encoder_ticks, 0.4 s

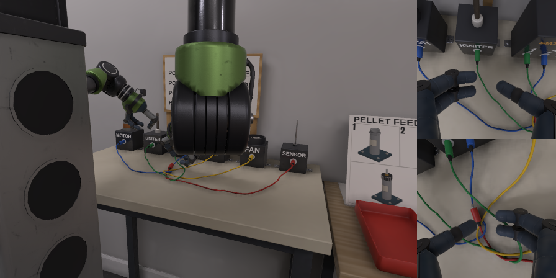R joints -23 -15 104 56 -49 85, 441 18 49, 45 29 -85, -2 -94 -33, 24, tips 0 -21 129, 12 20 131, -12 20 131. L joints 10 -7 114 46 -86 73, 520 199 126, 52 -3 -86, -3 -100 2, 26, tips 0 22 130, 12 -21 131, -12 -21 130. Torso joints 691. Base. Camera -303 -366 312, 91 34 -22, 35 -93 2
1789,1875,3230,2686,1494,3015,24,0,-21,129,12,20,131,-12,20,131,2158,1966,3342,2572,1070,2877,26,0,22,130,12,-21,131,-12,-21,130,691,0,0,2048

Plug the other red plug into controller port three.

1766,1918,3223,2593,1424,3121,24,0,-22,130,12,21,131,-12,21,131,2158,1966,3341,2572,1070,2877,26,0,22,130,12,-21,131,-12,-21,130,691,0,0,2048
